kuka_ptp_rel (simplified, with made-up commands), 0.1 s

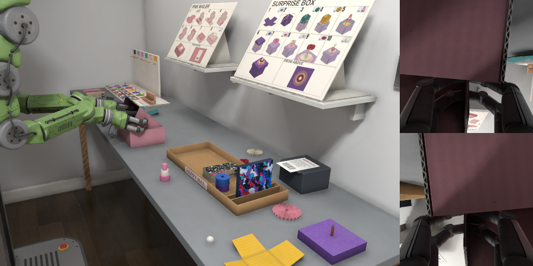R joints -32 -27 17 106 111 48 143, 520 -89 96, 96 -6 -28, 9 99 9, 0, tips 19 -8 130, 18 6 130, -18 6 131, -18 -8 130. L joints -26 -35 28 100 -44 -41 -16, 521 111 97, 96 5 -29, -8 99 -9, 0, tips 18 8 130, 18 -6 130, -18 -7 131, -18 8 131. Torso joints 710. Base. Camera 93 -1421 533, 43 84 -33, 89 -45 1

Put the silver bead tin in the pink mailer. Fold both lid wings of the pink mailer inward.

L: PTP_REL {A1 -0.27, A2 -0.10, A3 0.08, A4 0.19, A5 0.06, A6 -0.37, A7 0.14}
L: SET_index({index_x 0.0, index_y -0.9, index_z -0.9})
L: SET_ring({ring_x 0.0, ring_y 1.0, ring_z -0.9})
